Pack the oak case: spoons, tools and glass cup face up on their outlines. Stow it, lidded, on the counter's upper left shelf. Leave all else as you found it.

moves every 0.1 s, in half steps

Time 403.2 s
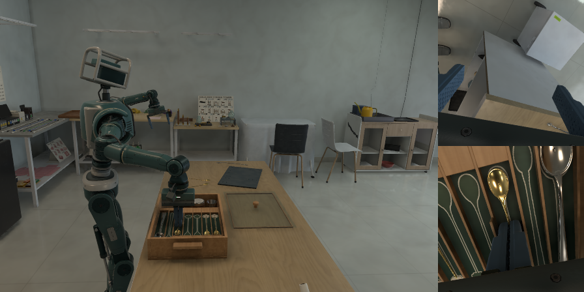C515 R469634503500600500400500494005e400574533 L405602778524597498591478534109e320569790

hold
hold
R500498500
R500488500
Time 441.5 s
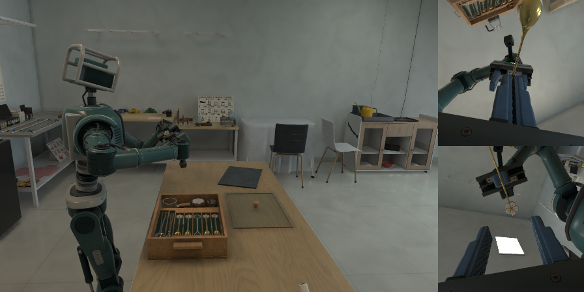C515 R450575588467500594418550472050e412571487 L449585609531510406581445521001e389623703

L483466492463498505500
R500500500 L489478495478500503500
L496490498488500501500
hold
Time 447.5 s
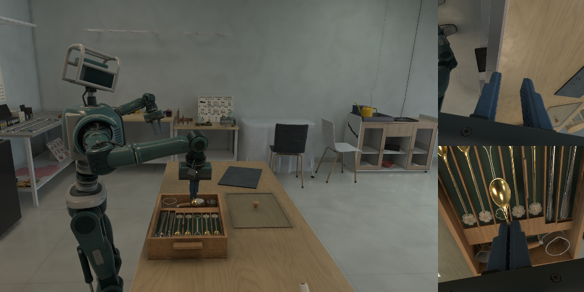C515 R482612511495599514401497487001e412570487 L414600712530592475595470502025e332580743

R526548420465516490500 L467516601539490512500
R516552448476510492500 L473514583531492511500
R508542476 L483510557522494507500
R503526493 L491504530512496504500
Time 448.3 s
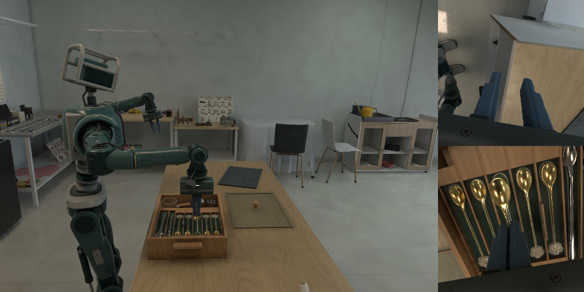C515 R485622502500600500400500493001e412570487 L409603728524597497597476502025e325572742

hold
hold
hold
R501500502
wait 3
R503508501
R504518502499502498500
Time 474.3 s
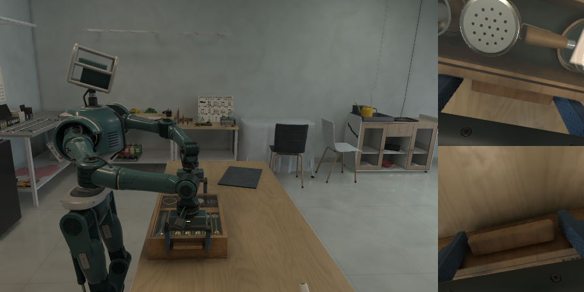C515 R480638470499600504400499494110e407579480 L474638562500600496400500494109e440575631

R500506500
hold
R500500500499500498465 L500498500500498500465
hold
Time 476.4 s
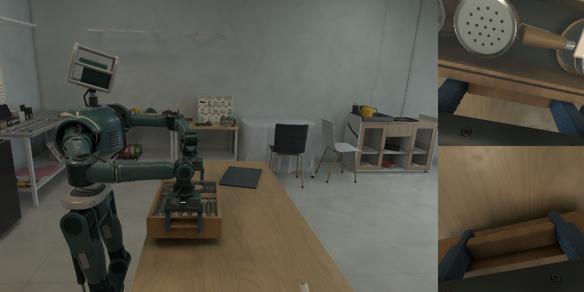C515 R475631490500600503400500498090e401576477 L471631583500600496400500497089e446570654

R472492598503502501500e496500498 L485492596502502499500
R471492601e503498501 L486492598502502499500
R472490598504500502500 L488490597500502500500
R472490598504500502500 L488490597500502500500
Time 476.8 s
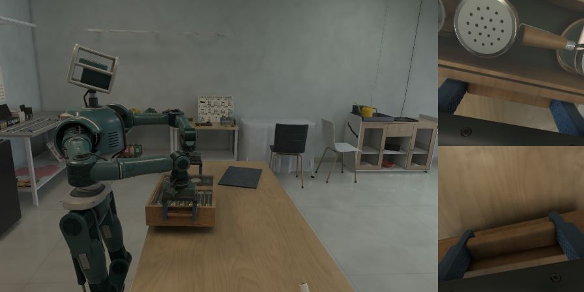C515 R469631511500600503400500501090e401576477 L468631603499600496400499500089e445569675

R472490598503500501500 L488490597502502499500
R470492599503500501500 L488492597502502499500
R470492599503500501500 L488492597502502499500
R470492596503500501500 L488492597502502499500
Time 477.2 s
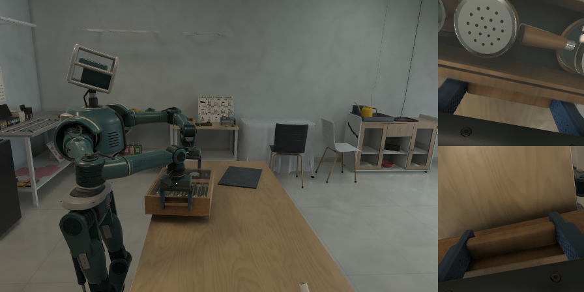C515 R464630531500600504400500504090e406577479 L466631624499600496400499504089e439569693

R472492598503500501500 L488492597502502499500
R470490596501500502500e544502531 L488492597502502499500
R470492596501500502500e552498538 L488492597502502499500
R470492596503500501500 L488492597503502498500e443492569
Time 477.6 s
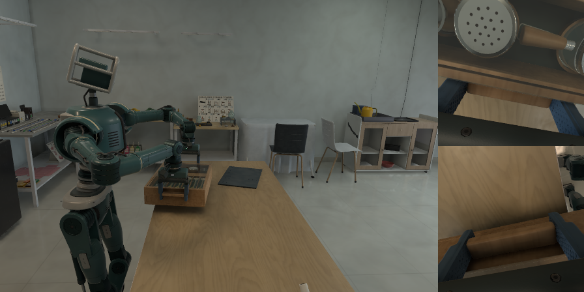C515 R458630551500600503400500508090e415578486 L463631644499600496400499507089e429569710

R470492596503500501500 L488492597503502498500
R474488591 L490490593501502497500
R475492586501498502500 L490494586
R478492572501498502500 L493492572502500499500
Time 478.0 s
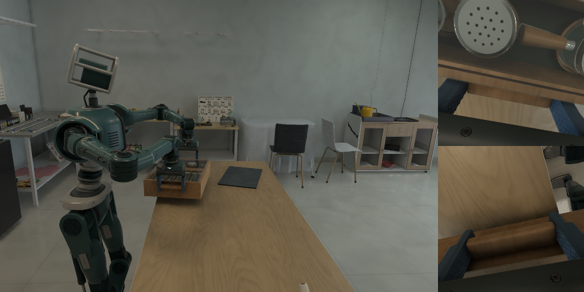C515 R453630570500600503401500510090e426579496 L461631662499600495400499510089e416569722

R482492555503498501500 L494490557503500498500
R486494536 L496490537
R490494521 L497492524
R494492509501496502500 L501494512502498499500
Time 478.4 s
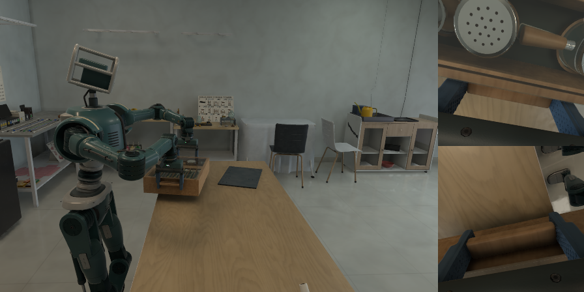C515 R451630577500600504401500511090e430580502 L460630669499600496401499511089e410569727

R497492502
hold
hold
B499500501
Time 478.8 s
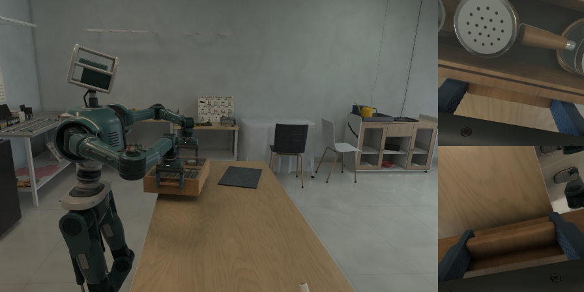C515 R451630578500600504401500512090e431580503 L460630670498600496401499511089e409570727

L501492502 B493500503
B482501507
B468501513
B455502518
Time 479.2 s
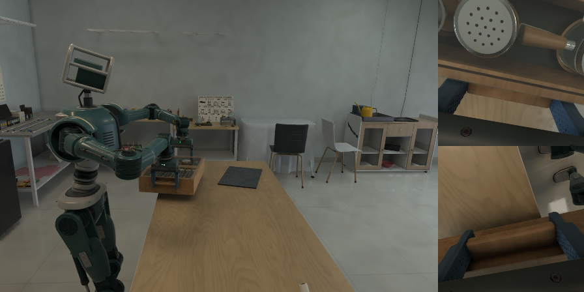C515 R443630581500600504400499509090e426580505 L450631673498600496400499508089e400570728

B445502521
B439502524
B436501526
B435501526
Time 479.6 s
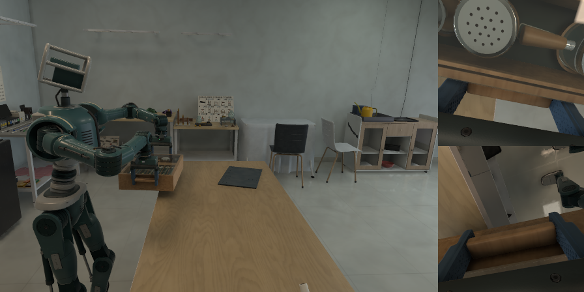C515 R418630588500600504400500502090e408580511 L418630680499600496400499501089e367570732

B438501524
B444502522
B453502519
B463501515
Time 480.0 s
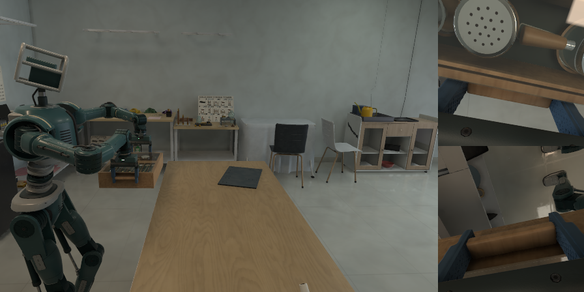C515 R396630592500600504400500496090e390580515 L390630684499600496400499495089e334570733

L503494501 B476500510
B489500505
hold
hold
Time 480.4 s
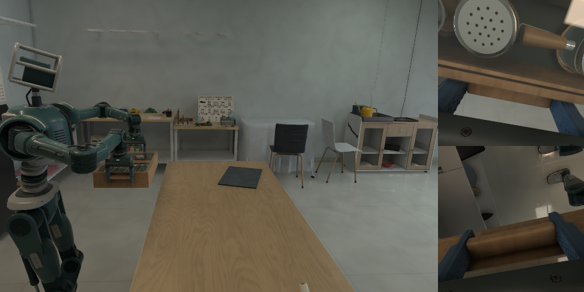C515 R392630593500600504400500494090e385580516 L385630685499600496400499494089e325570733

hold
hold
hold
hold
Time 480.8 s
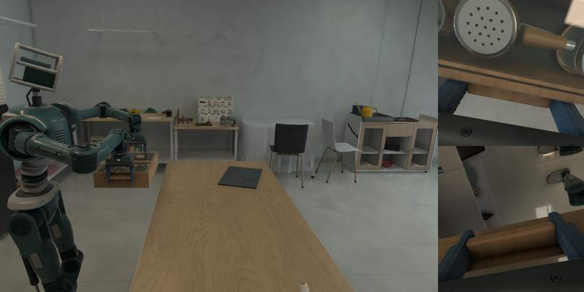C515 R392630593500600504400500494090e385580516 L385630685499600496400499494089e326570733

hold
R497494499503498501500 L497494499500500500500
R497498499 L497498499
R499504498e500508500 L499504498e500510500
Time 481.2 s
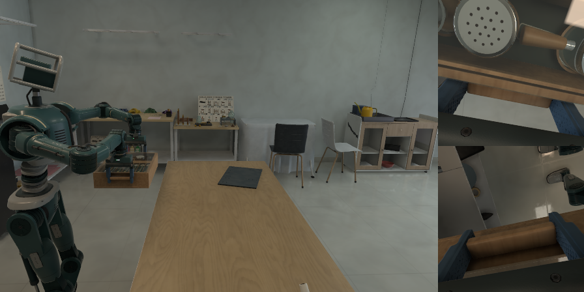C515 R392631593499600504400500494090e385580516 L385631685499600496400499494089e326570733

R499512498e500518500 L499512498e501520502
R499518498e499526503 L499518498e500528500
R500522500e501528502 L500524500e498530501
R497532499e501534504 L497532499e498536501
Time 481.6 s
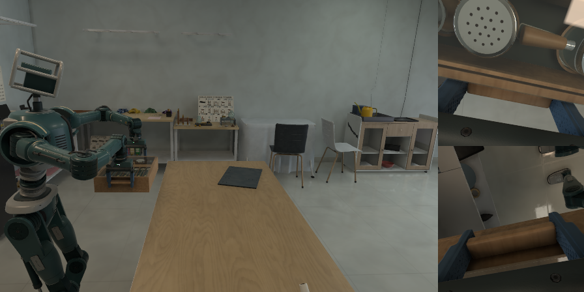C515 R392637593499600504400500494090e385586516 L385637685499600496400499494089e326575733

R497536499e501540502 L498538501e498540501
R499542498e500544500 L499540498e500544500
R499548498e501550502 L499548498e500548500
R499548498e501550502 L500548500e500548500
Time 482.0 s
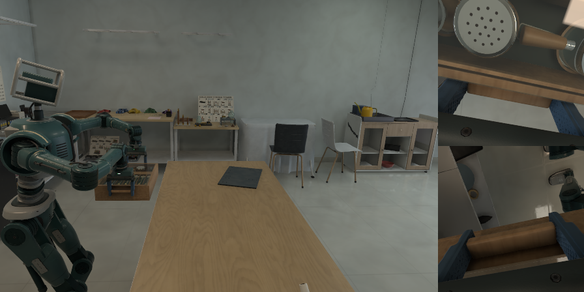C515 R392648593499600504400500494090e385595516 L385648685499600496400499494089e326585733

R497546499500498500500e501548502 L500546500e500548500
R497540499e501544502 L498540501e498546501
R497540499e501544502 L497538499e498546501
R499538498e501544502 L499538498e498544501
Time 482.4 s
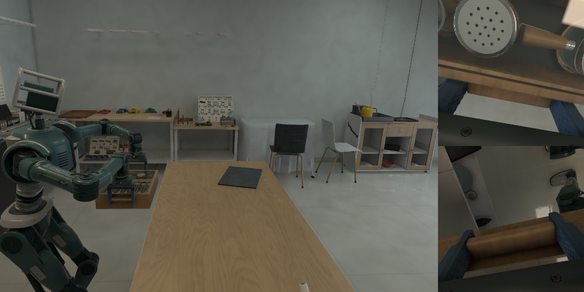C515 R392658593499600504400500494090e385606516 L385658685499600496400499494089e326595733

R499542498e501546502 L500542500e500546500
R499540498e501544502 L500540500e500546500
R497540499e501544502 L498540501e498546501
R497540499e501544502 L497538499e498544501
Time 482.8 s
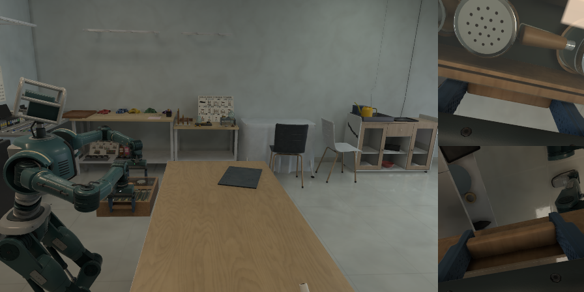C515 R392668593499600504400500494090e385616516 L385669685499600496400499494089e326605733

R499538498e501542502 L497536499e500544500
R499538498e501542502 L500536500e500544500
R499540498e501544502 L500540500e500546500
R497542499e501546502 L500542500e500546500
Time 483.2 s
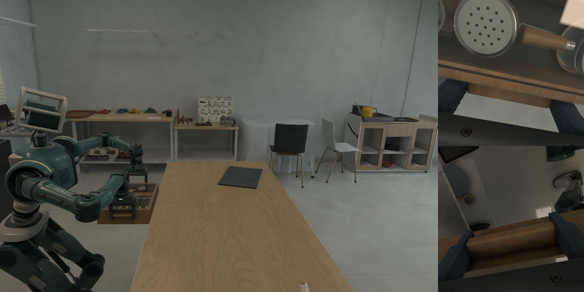C515 R392678593499600504400500494090e385626516 L385678685499600496400499494089e326615733

R497542499e501546502 L500542500e500546500
R497538499e501544502 L500538500e498546501
R499538498e501542502 L500538500e498544501
R499538498e501544502 L497538499e498544501
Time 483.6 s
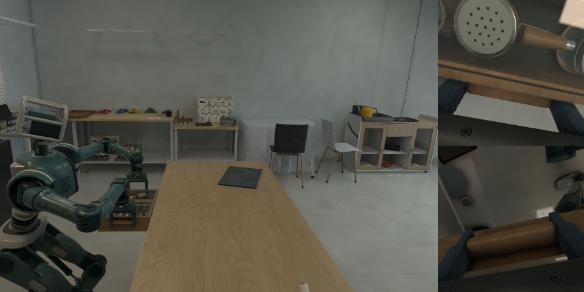C515 R392688593499600504400500494090e385636516 L385688685499600496400499494089e326625733

R499542498e501546502 L497540499e498546501
R499540498e501544502 L500540500e500546500
R499540498e501542502 L500540500e500544500
R500538500e502542503 L500538500e498544501
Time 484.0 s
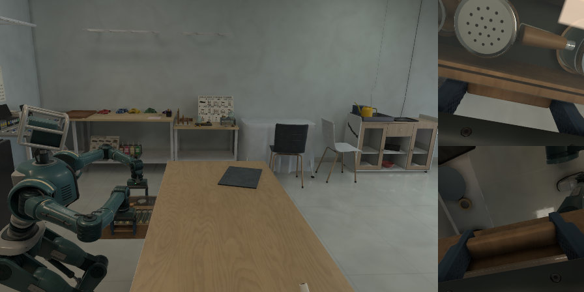C515 R392698593499600504400500494090e385646516 L385698685499600496400499494089e326635733

R498542501e501546502 L498540501e498546501
R497540499e501544502 L498540501e498546501
R497540499e501546502 L499540498e500546500
R499538498e501544502 L499538498e500544500
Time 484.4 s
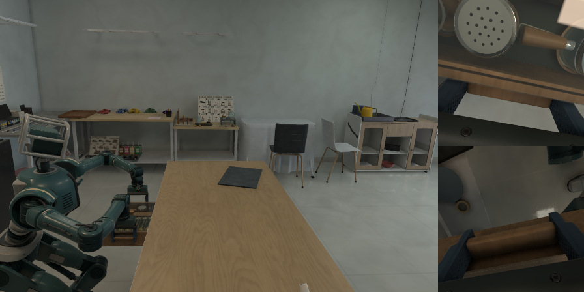C515 R392708593499600504400500494090e385656516 L385708685499600496400499494089e326645733

R499542498e501544502 L500540500e500546500
R499540498e501544502 L500540500e500546500
R499540498e501544502 L500540500e500546500
R500540500e501544502 L500540500e498544501
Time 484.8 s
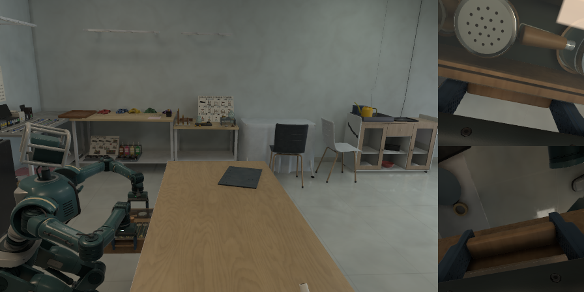C515 R392718593499600504400500494090e385666516 L385718685499600496400499494089e326655733

R498540501e501544502 L498540501e498544501
R497536499e501542502 L500536500e498544501
R497530499e501540502 L500530500e498542501
R499524498e501534502 L500524500e500538500
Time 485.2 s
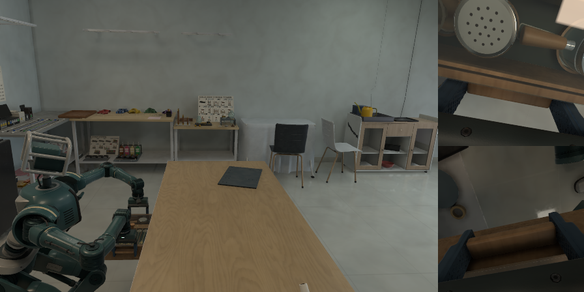C515 R392726593499600504400500494090e385675516 L385727685499600496400499494089e326665733

R500518500e501526502 L500516500e498528501
R499512498e500518500 L500510500e501516502
R499504498 L500504500e502508499
hold
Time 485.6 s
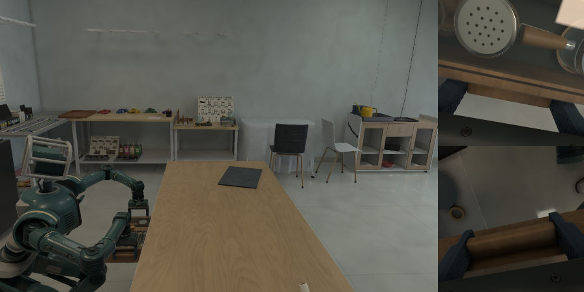C515 R392730593499600504400500494090e385680516 L385730685499600496400499494089e326669733

hold
L498494501
hold
hold
R507496500500498500500 L507494500
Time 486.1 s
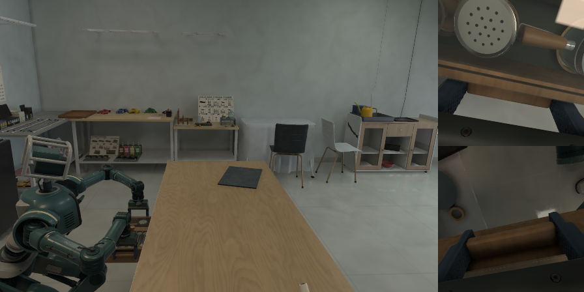C515 R392730593499600504400500494090e385680516 L385730685499600496400499494089e326670733

R517496501 L517494501
R532496501 L533496502
R547498502 L547496502
R567498503 L567498503
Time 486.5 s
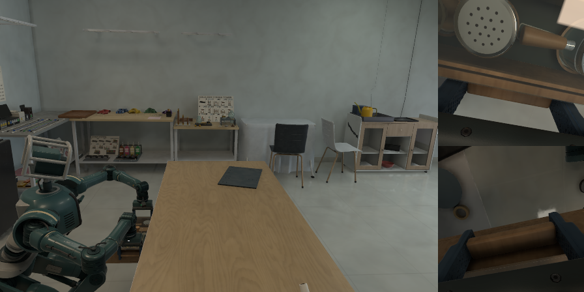C515 R400730593499600504400499494090e386680517 L393731685499600496400498494089e330670731

R582500503 L582498503
R593500506499498498500 L591498507
R597500505 L595498506
R600498506 L600498506
